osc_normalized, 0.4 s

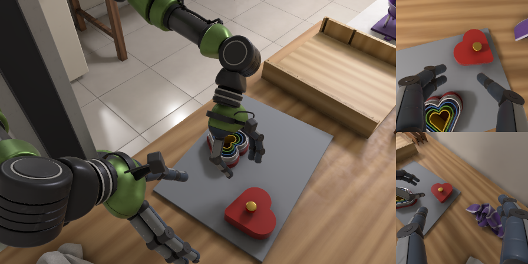R 583 -190 230, 62 34 -70, 57 -82 11, 126, tips 0 -75 146, 12 74 147, -12 74 147. L 595 33 96, 47 -18 -86, -43 -90 -4, 56, tips 0 37 146, 12 -37 147, -12 -36 146. Camera 721 -383 709, -32 56 -77, 86 50 0

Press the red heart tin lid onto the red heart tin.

[0.000, 0.000, 0.000, 0.000, 0.000, 0.000, -1.00, 0.000, 0.000, 0.000, 0.000, 0.000, 0.000, 0.000, 0.000, 0.000, 0.230, -0.287, -0.012, 0.005, 0.202, 0.348, 0.42, 0.000, -0.036, -0.003, 0.000, 0.030, -0.002, 0.000, 0.028, -0.002]
